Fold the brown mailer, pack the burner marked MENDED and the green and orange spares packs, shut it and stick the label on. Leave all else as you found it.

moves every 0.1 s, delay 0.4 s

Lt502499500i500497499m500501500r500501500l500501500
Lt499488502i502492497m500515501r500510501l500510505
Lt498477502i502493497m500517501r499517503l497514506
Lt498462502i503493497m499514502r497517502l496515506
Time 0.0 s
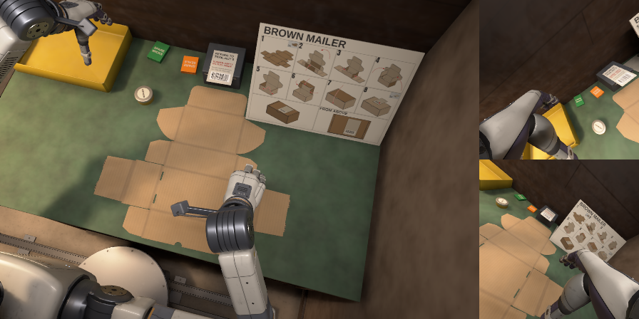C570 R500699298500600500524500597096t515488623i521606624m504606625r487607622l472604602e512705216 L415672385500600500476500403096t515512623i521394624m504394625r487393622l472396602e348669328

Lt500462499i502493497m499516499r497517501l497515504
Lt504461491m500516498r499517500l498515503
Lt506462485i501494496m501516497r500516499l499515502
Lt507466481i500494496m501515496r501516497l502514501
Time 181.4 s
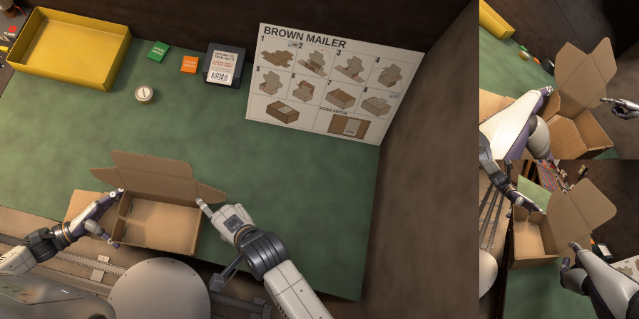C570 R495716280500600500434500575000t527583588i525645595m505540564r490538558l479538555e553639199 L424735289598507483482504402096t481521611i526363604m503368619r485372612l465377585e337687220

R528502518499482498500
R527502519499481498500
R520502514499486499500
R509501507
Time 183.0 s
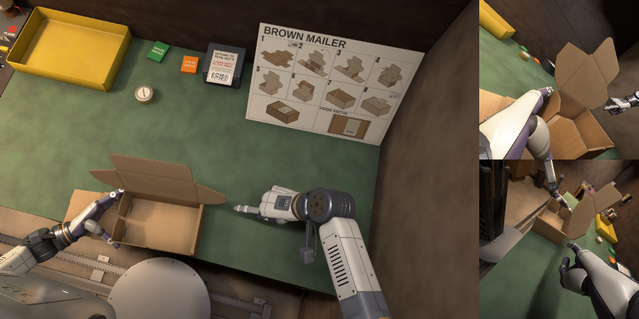C570 R524718291509600498404509527000t527583588i526644597m505540564r490538558l479538555e553647212 L424735289598507483483504402096t482521611i526365606m504369620r485373612l465377586e337687220

R471508510500494499500
R480505502
R489503494500501501500
R495502490500503501500
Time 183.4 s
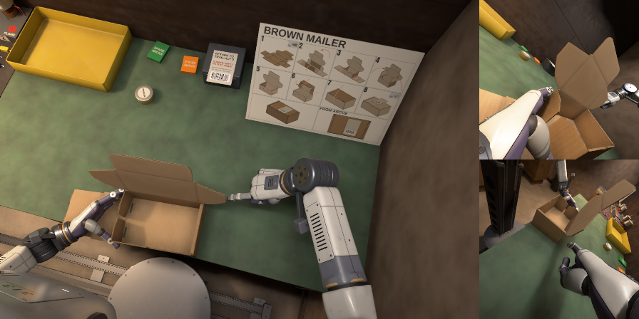C570 R518722302514599498402514511000t527583588i526644597m505540564r490538558l479538555e548657225 L424735289598508483483504402096t482521611i526365606m504370620r485373612l465377586e337686219

R497502488500504502500
R498501488500506502500i501500501
R498501488500508501500i502500500
R497500488500508501500i503500500
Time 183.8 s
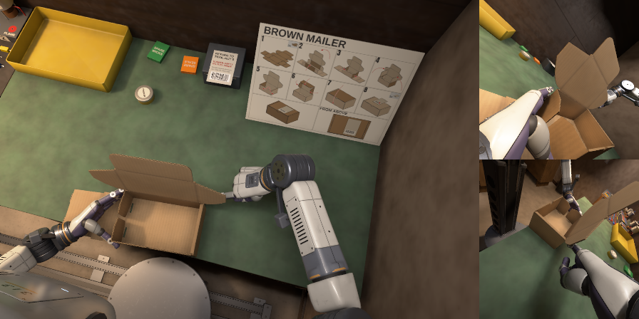C570 R509724303515599499401515506000t527583588i526644597m505540564r490538558l479538555e545661228 L424735289598507483483504402096t482521611i526365606m504370620r485373612l465377586e337686219

R497500488500507501500i504501498
R496500489500507501500i505501497 Li499502502m500497497r500498499l497499499
R495499489501506501500i505502496 Lt500499501m500495496r500498500l494499498
R494499489501506501500i504503496 Lm500495495r500500501l492499497
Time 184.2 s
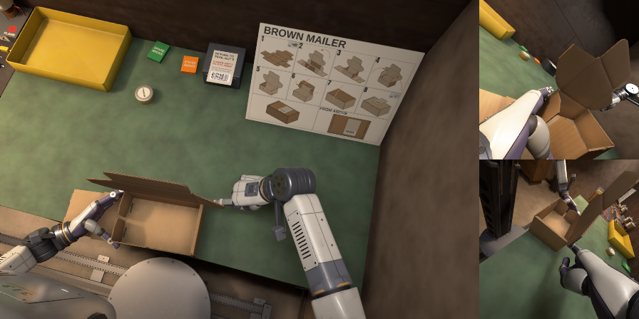C570 R509724297513599498402513515000t527583588i526643597m505540564r490538558l479538555e547659222 L424735289598507483483504402096t482521611i526365606m504370620r485373612l465377586e337686219

R493500489500506502500 Lt500498501m500499499r500499500l489499497
R492500489500506502500i503501500 Lt499500500m500502501
R492499490500505501500i503498503 Lt500501499l488499496
Ri503497504
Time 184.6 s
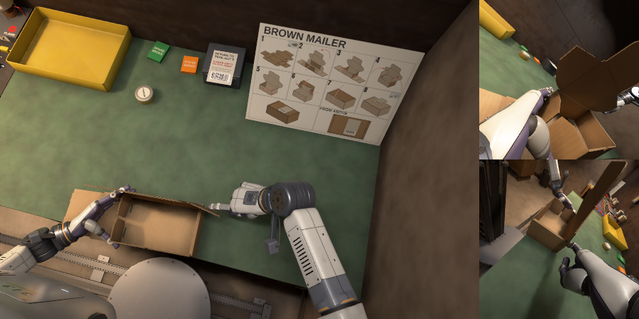C570 R507724292511599497404512526000t527583588i527643597m505540564r490538558l479538555e549656215 L424736289598508483482503402096t482521611i525366607m504368618r485372612l466376585e337686220

R497500498500500501500i505499502
Ri506501499 Lt499498501l495501501
R499501501i507504495 Lt498496502i500499499l494504505
R500501502500498499500i506504495 Lt499497501l496503504
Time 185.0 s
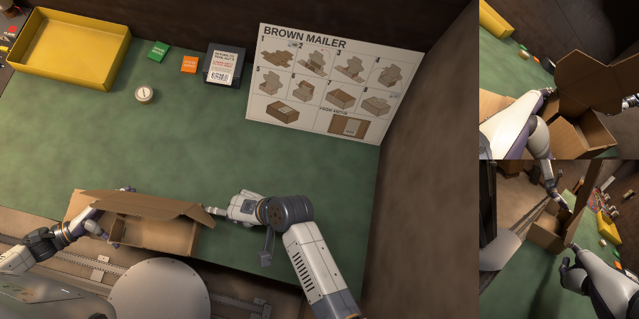C570 R505723288509600497407509535000t527583588i525643597m505540564r490538558l479538555e550652210 L424735289598508481481503402096t481520611i525367608m504368618r485371612l465376584e336686220

R504500504499496499500i506504494 Lt499501499l497500500
R508499507499493498500i504504494 Lt500503498m500499499r500499499l499499498
R510498509499492498500i502504494 Lt500504498i500496497m500497497r500497497l498499498
R510498510500493498500i498505494 Lt502506497i500496496m500496496r500496496
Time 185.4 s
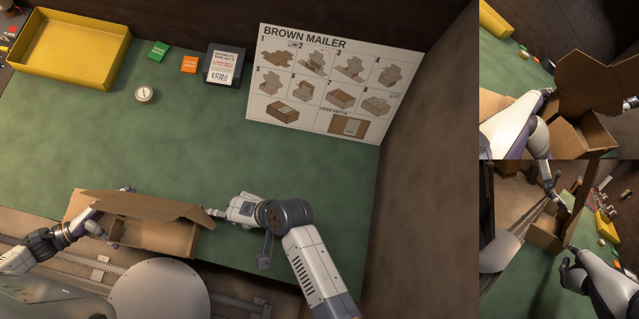C570 R504723287508600497407508537000t527583588i527642599m505540564r490538558l479538555e550652209 L424736289598508482482503402096t481521610i525366608m504368618r485371612l466377585e337686220

R510498510500494498500i494505494 Lt513513495i498494492m500492489r501495493l499499499
R510496511499494498500i496502497 L498504501t528519489i498497495m500501493r502496493l499498498
R508493515499494498500i498498503 L498499502t526512495i498501499m500500494l500498499
R506489518499494498500i501498503 L496494504497500498500t517505498i498507504m500504498r501501499l500499500
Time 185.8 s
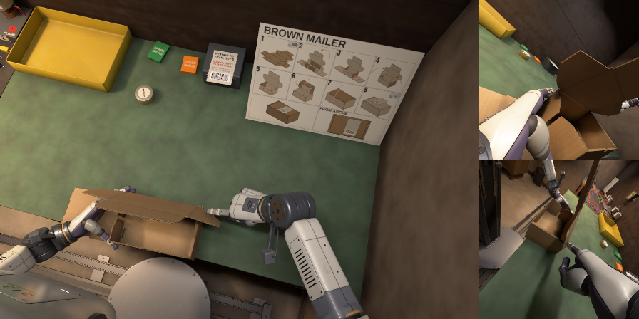C570 R507723289510599497405511530000t527583588i530645595m505540564r490538558l479538555e550653212 L424736289598508482482503402096t481523609i525366607m504367617r485370611l468377585e337686220

R505487518500495498500 L484492507499501501500t508501501i499507505m500503500r501504501l500499499
R505486518500495498500i501499501 L473491509500502504500t504500500i499505503m500504500
R504487518500495498500 L466493508501503507500m500503501e466486510
R504488517500496498500i500498502 L469494507501503507500t502499501i500501501e469485510
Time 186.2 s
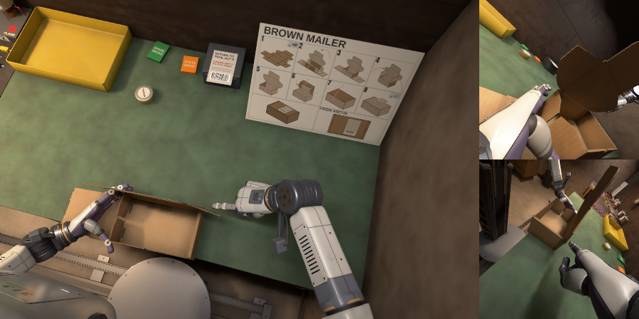C570 R511721294513599497403513521000t527583588i526647593m505540564r490538558l479538555e549655217 L424735289598508482482501402096t506536605i523362602m504365608r487365603l469376584e336686220

R503493511i500498502 L481497505501502504500t501499501e482491506
L494499502e495497502
Li500501500
hold
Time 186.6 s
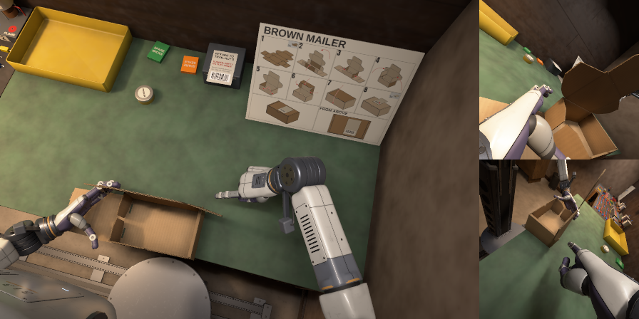C570 R513715302516599498402516514000t527583588i527645595m505540564r490538558l479538555e549656225 L414732292597514480479500402096t514537605i521369606m504369608r487369604l469375584e326682222

hold
hold
R499500500 L500500501
R500500499
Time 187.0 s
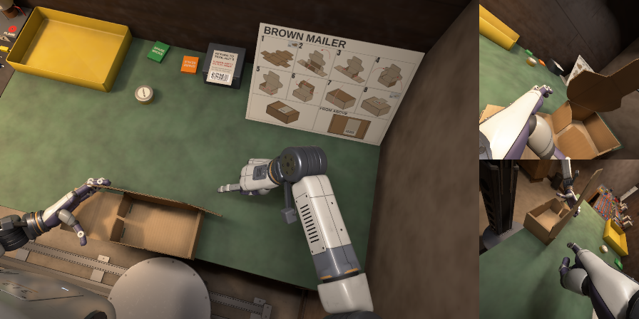C570 R514713305517599498402517512000t527583588i527643597m505540564r490538558l479538555e548657228 L409732293596517478478500403096t515536606i521370607m504370608r487369604l469375584e321680223

hold
hold
hold
L499498502t500499501i500501501m500501501r500501501l501501502
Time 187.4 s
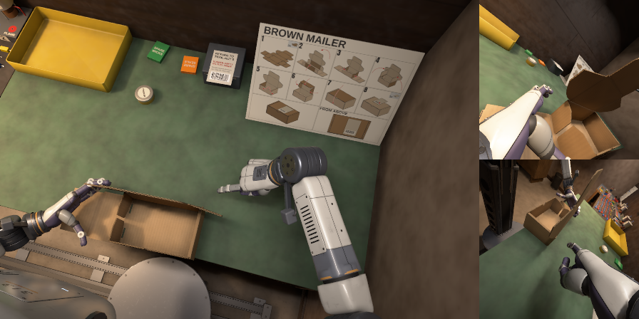C570 R514713305517599498402517512000t527583588i527643597m505540564r490538558l479538555e548657228 L409732293596517478478500403096t515536606i521371607m504370608r487369604l469375584e321680223

L495488512500499502500t500492508i500512510m500512510r500512510l503511511
L492477522501499503500t500488510
L490471527501499504500t500489508i500511509m500513509r500512509l502509509
L492470526501499504500t500491505i500512508m500513508r500512508l500510508
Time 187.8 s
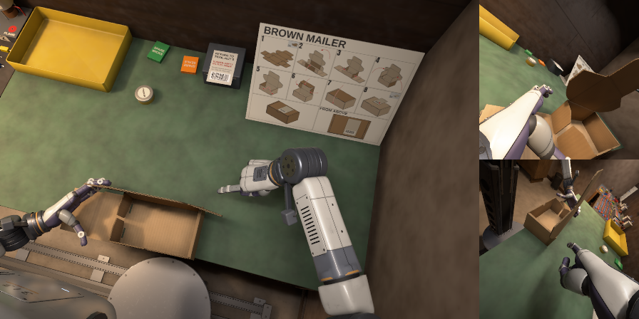C570 R514713304517599498402517512000t527583588i527643597m505540564r490538558l479538555e548656227 L409732293596517478478500403096t515536606i521371607m504370608r487369604l469375584e321680223

L499469519502499506500i500512507m500512507r500512507l500510508e475484520
L507468511504499507500t500496502i500513507m500512505r500512506l500510507e474481522
L516467503506499509500t500497502i500512504m500512502r500512503l500510506
L522466497507499510500t500495503i500510502m500511501r500510501l500508505
